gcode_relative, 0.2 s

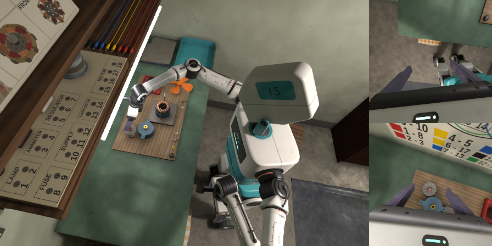R 666 -254 1027, 34 -3 -94, -11 -99 0, 106. L 272 240 1080, 0 0 -100, 0 -100 0, 128. Base. Camera 484 462 2103, -10 -53 -84, -99 9 6

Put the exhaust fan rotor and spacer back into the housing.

T1 G91 G1 X0.0 Y0.0 Z0.0 A0.0 B0.0 C0.0 S65.6
